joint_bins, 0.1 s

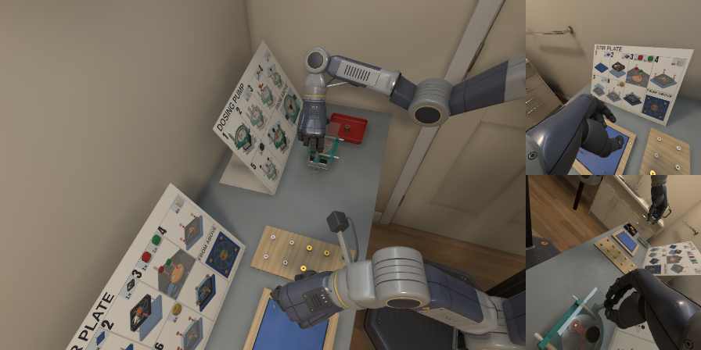R joints 7 54 -5 43 41 -105 -99, 569 -147 932, 0 0 -100, -23 97 0, 12, tips 13 32 124, 24 60 126, 6 58 125, -10 40 63, -21 39 57. L joints 5 14 8 118 -4 -86 44, 498 284 1017, 37 -31 -88, -64 -77 0, 15, tips 15 -26 124, 15 -68 125, 6 -43 74, -10 -40 66, -21 -39 59. Torso joints 654. Base. Camera 422 451 1635, 30 -51 -81, -92 -38 -9

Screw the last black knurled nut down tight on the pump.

126 111 134 157 120 141 166 0 129 129 128 128 128 128 128 127 128 128 128 127 128 128 128 128 128 128 128 128 128 128 40 128 128 128 128 128 128 128 128 128 128 128 128 128 128 128 128 128 128 128
